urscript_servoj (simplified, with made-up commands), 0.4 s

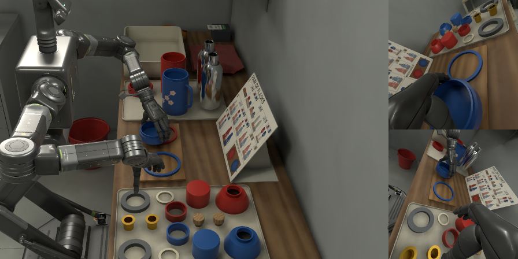R joints 55 97 -59 114 122 -60 -56, 326 -375 192, 0 0 -100, 43 90 0, 96, tips 15 -12 123, 21 106 124, 4 106 125, -13 107 122, -28 104 102. L joints 64 44 -85 124 48 -57 31, 363 53 76, 0 1 -100, -59 81 1, 96, tips 15 22 118, 22 -114 119, 4 -115 120, -13 -113 118, -28 -105 102. Torso joints 318. Base. Camera 341 -1527 1181, 10 82 -57, 99 -10 4
right: servoj([0.9610, 1.6971, -1.0290, 1.9963, 2.1303, -1.0467, -0.9850])
right: rq_move(0)
right: set_thumb([0.015, -0.012, 0.123])
right: set_index([0.021, 0.106, 0.124])
right: set_middle([0.004, 0.106, 0.125])
right: set_ring([-0.013, 0.107, 0.122])
right: set_little([-0.028, 0.104, 0.102])
left: servoj([1.1110, 0.7764, -1.4767, 2.1647, 0.8383, -0.9864, 0.5348])
left: rq_move(0)
left: set_thumb([0.015, 0.022, 0.118])
left: set_index([0.022, -0.114, 0.119])
left: set_middle([0.004, -0.115, 0.120])
left: set_ring([-0.013, -0.113, 0.118])
left: set_little([-0.028, -0.105, 0.102])
set_torso([0.318])
set_base([0.000, 0.000, 0.0000])

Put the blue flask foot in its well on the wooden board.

right: servoj([0.9625, 1.6978, -1.0271, 1.9976, 2.1314, -1.0483, -0.9830])
left: servoj([1.1315, 0.4326, -1.4735, 1.9798, 0.7452, -1.1243, 0.6987])
left: set_thumb([0.013, 0.010, 0.122])
left: set_index([0.020, -0.101, 0.124])
left: set_middle([0.004, -0.108, 0.122])
left: set_ring([-0.012, -0.107, 0.120])
left: set_little([-0.028, -0.106, 0.101])
set_torso([0.317])
set_base([0.000, 0.000, 0.0002])
